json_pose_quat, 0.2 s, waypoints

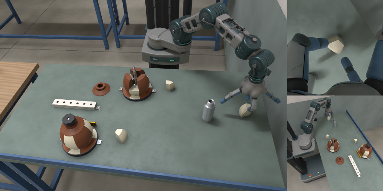R 511 481 931, 0 7 -100, 100 4 0, 47, tips 0 -32 157, 123 0 139, 0 33 156, -122 0 139. Base. Camera 1253 166 1785, -65 -17 -74, -16 98 -9
{"arm": {"position": [0.511, 0.481, 0.931], "rotation": [0.026, -0.693, -0.720, -0.024], "gripper": 0.047, "thumb": [0.000, -0.032, 0.157], "index": [0.123, 0.000, 0.139], "middle": [0.000, 0.033, 0.156], "ring": [-0.122, 0.000, 0.139]}, "base": [0.000, 0.000, 0.000]}

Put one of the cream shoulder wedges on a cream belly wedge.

{"arm": {"position": [0.511, 0.481, 0.909], "gripper": 0.050, "thumb": [0.000, -0.034, 0.157], "index": [0.124, 0.000, 0.138], "middle": [0.000, 0.034, 0.158], "ring": [-0.124, 0.000, 0.138]}}
